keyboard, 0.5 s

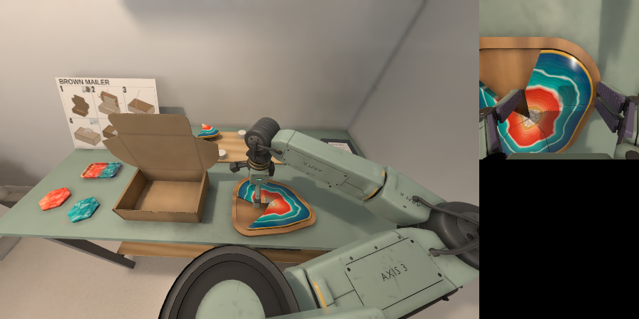R 56 489 311, 0 100 1, 1 -1 100, 113. Base. Camera 514, 0 73 68, 100 0 0

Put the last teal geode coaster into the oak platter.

> d8 r47 w24 i3 q3 l1 x3
